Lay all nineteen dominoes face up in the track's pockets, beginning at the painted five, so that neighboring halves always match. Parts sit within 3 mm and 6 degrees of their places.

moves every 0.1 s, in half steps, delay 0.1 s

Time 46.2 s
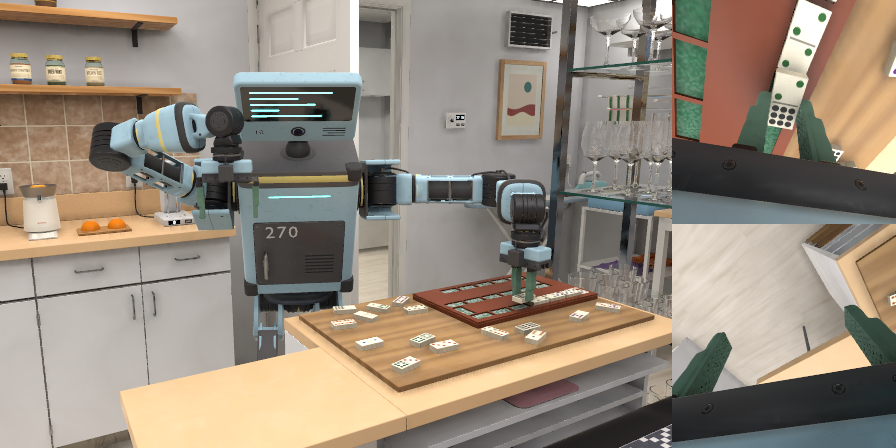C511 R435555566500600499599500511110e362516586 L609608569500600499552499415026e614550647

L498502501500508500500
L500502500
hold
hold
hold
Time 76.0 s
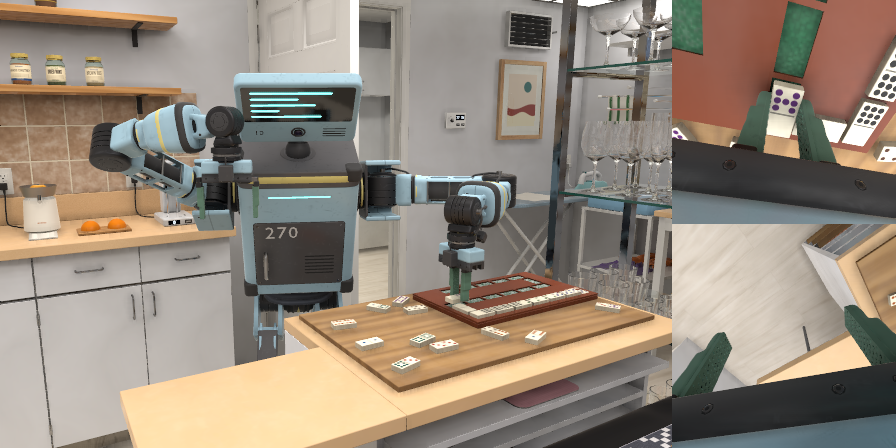C511 R435555566500600499599500511110e362516586 L572609574500600500549500413026e613551640

L500508500
L500510500
L500512500500500500500
L500514500500500500510
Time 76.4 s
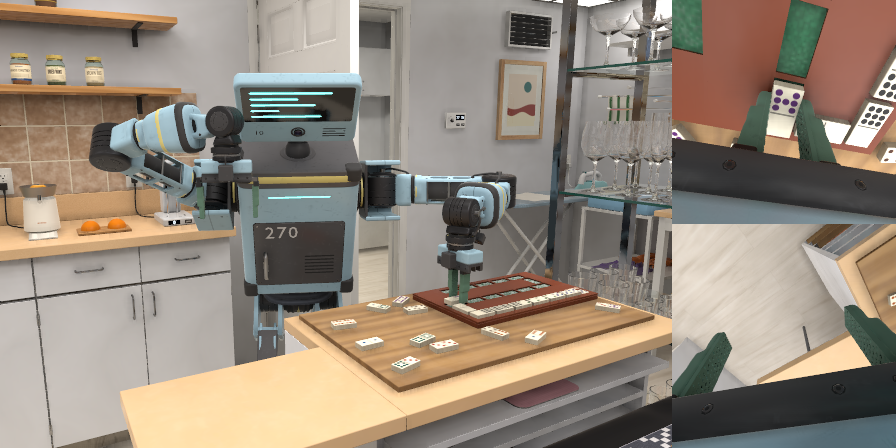C511 R435555567500600499599500511110e362516586 L572610574500600499549499413026e613551640

hold
hold
hold
hold
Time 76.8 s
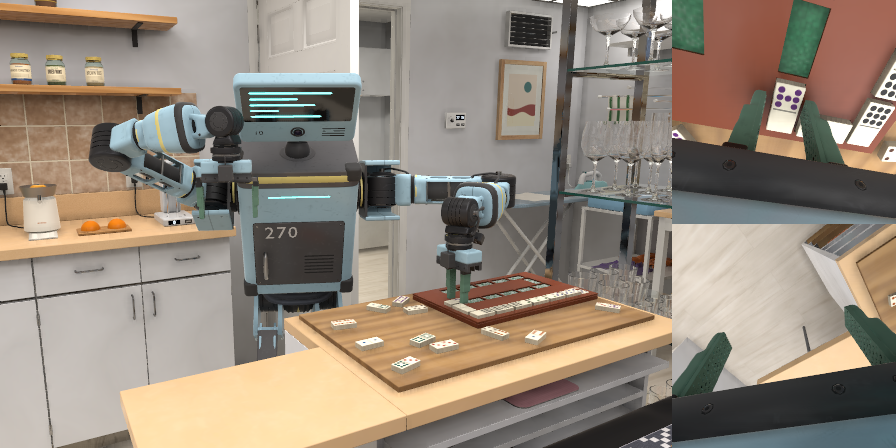C511 R435555567500600499599500511110e362516586 L571610575500600498549499413035e613551641

hold
L502502496
L501488497503500501507
L489478501502494499500e499486494
L469474511502486499500
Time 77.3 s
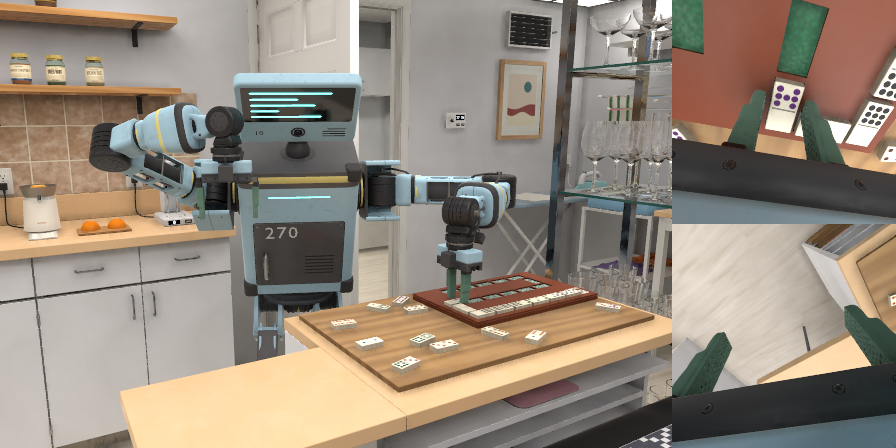C511 R435555566500600500599500511110e362516586 L571609574500600499550500413042e613550640

L437480520500472500500
L414490526500458500500
L401502529500452500500
L400510530500452500500
